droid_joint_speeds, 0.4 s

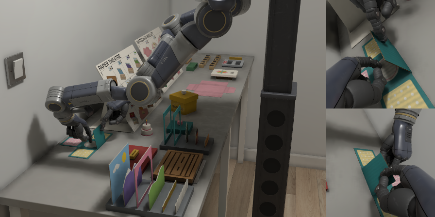R joints 16 64 -117 83 17 -32 68, 462 78 53, 9 10 -99, 70 70 14, 0, tips 33 78 94, 28 111 121, 6 40 64, -10 37 59, -22 37 55. L joints 17 46 -22 32 50 -81 -101, 559 196 13, 0 6 -100, -2 100 6, 0, tips 33 -78 95, 29 -110 122, 5 -40 64, -10 -37 58, -22 -38 54. Torso joints 676. Base. Camera -157 1465 683, 28 -90 -35, -95 -30 0

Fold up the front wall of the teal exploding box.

[-0.07, 0.08, -0.02, -0.13, 0.10, 0.11, 0.00, 1.00, 0.000, 0.000, 0.000, 0.002, -0.001, 0.003, 0.000, 0.000, 0.000, 0.000, 0.000, 0.000, 0.000, 0.000, 0.000, 0.00, -0.01, 0.00, 0.02, 0.00, -0.01, 0.01, 1.00, 0.000, 0.000, 0.000, 0.000, 0.000, 0.000, 0.000, 0.000, 0.000, 0.000, 0.000, 0.000, 0.000, 0.000, 0.000, -0.004, 0.000, 0.000, 0.000]
